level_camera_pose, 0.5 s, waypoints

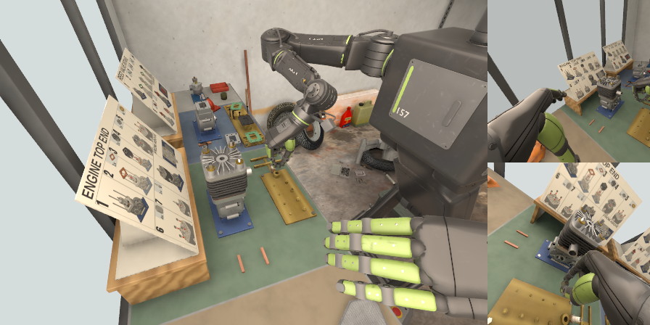R 84 451 520, 1 100 0, -99 1 -16, 1, tips 15 35 124, 17 57 126, 6 45 63, -10 42 56, -22 42 51. L 164 265 145, -19 86 47, 96 27 -10, 96, tips 7 30 114, 22 -117 119, 4 -118 124, -14 -119 117, -38 -123 85. Base. Camera 623, -3 65 76, 100 4 0
R521613380501600500401501484001t500500500i500500500m500500500r500500500l500500500 L541566286481586547596527490096t500500500i500500500m500500500r500500500l500500500 B500500500

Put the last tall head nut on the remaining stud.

R516590378501600500427501432000t503516495i502484493l501499501 Lt501500500l500499500
